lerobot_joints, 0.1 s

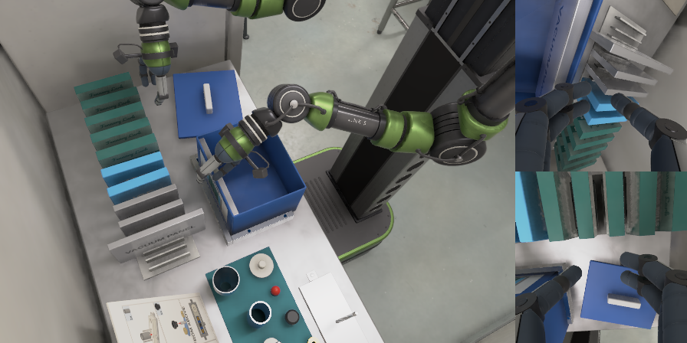R joints 7 16 92 42 -100 90, 595 -210 1048, 17 0 -98, 0 -100 0, 42, tips 0 -30 146, 12 29 147, -12 29 147. L joints -32 -3 104 -52 -52 -111, 561 41 1040, 51 -6 -86, 82 32 47, 22, tips 0 20 146, 12 -19 147, -12 -19 146. Torso joints 808. Base. Camera 692 403 1823, -26 -37 -89, -90 43 9
{"right_j1.pos": 7.0, "right_j2.pos": 16.0, "right_j3.pos": 92.0, "right_j4.pos": 41.5, "right_j5.pos": -100.4, "right_j6.pos": 89.9, "right_grip.pos": 33, "right_thumb_x.pos": 0.0, "right_thumb_y.pos": -30.0, "right_thumb_z.pos": 145.7, "right_index_x.pos": 11.5, "right_index_y.pos": 28.9, "right_index_z.pos": 146.7, "right_middle_x.pos": -11.5, "right_middle_y.pos": 28.9, "right_middle_z.pos": 146.7, "left_j1.pos": -31.6, "left_j2.pos": -3.3, "left_j3.pos": 104.0, "left_j4.pos": -52.3, "left_j5.pos": -51.6, "left_j6.pos": -110.6, "left_grip.pos": 17, "left_thumb_x.pos": 0.0, "left_thumb_y.pos": 19.6, "left_thumb_z.pos": 145.9, "left_index_x.pos": 11.5, "left_index_y.pos": -19.2, "left_index_z.pos": 146.7, "left_middle_x.pos": -11.5, "left_middle_y.pos": -19.2, "left_middle_z.pos": 146.5, "t1.pos": 807.6, "forward.pos": 0.0, "left.pos": 0.0, "turn_left.pos": 0.0}

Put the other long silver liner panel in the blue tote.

{"right_j1.pos": 7.0, "right_j2.pos": 15.9, "right_j3.pos": 92.1, "right_j4.pos": 41.5, "right_j5.pos": -100.4, "right_j6.pos": 89.9, "right_grip.pos": 34, "right_thumb_x.pos": 0.0, "right_thumb_y.pos": -30.3, "right_thumb_z.pos": 145.7, "right_index_x.pos": 11.5, "right_index_y.pos": 29.5, "right_index_z.pos": 146.9, "right_middle_x.pos": -11.5, "right_middle_y.pos": 29.5, "right_middle_z.pos": 146.9, "left_j1.pos": -30.8, "left_j2.pos": 2.7, "left_j3.pos": 99.0, "left_j4.pos": -53.0, "left_j5.pos": -61.6, "left_j6.pos": -104.9, "left_grip.pos": 17, "left_thumb_x.pos": 0.0, "left_thumb_y.pos": 19.9, "left_thumb_z.pos": 145.9, "left_index_x.pos": 11.5, "left_index_y.pos": -19.4, "left_index_z.pos": 146.7, "left_middle_x.pos": -11.5, "left_middle_y.pos": -19.3, "left_middle_z.pos": 146.4, "t1.pos": 807.7, "forward.pos": 0.0, "left.pos": 0.0, "turn_left.pos": 0.0}
